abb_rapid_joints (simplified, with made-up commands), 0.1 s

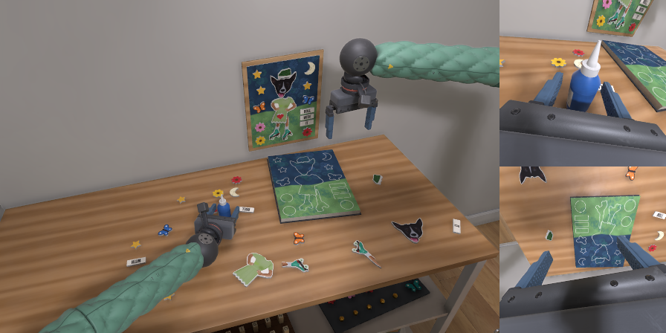R joints 104 34 -88 103 -77 97 -110, 738 -57 274, 0 0 -100, 0 100 0, 110. L joints 87 72 -111 119 -27 -20 -70, 785 316 43, 84 -48 -26, -50 -87 0, 65. Torso joints 558. Base. Camera 5 417 835, 76 -19 -63, -29 -96 -7
T_ROB_R: MoveAbsJ [103.7,33.8,-87.8,103.1,-77.0,96.8,-109.7], v10, fine, tool0;
T_ROB_R: g_MoveTo 110.0;
T_ROB_L: MoveAbsJ [87.0,71.6,-111.0,118.6,-27.4,-19.5,-69.8], v10, fine, tool0;
T_ROB_L: g_MoveTo 65.5;
Set_torso [558.4];
Set_base [0.0,0.0,0.0];

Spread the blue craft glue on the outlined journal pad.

T_ROB_L: MoveAbsJ [86.4,71.8,-110.5,118.6,-28.1,-19.5,-69.2], v30, fine, tool0;
T_ROB_L: g_MoveTo 32.3;
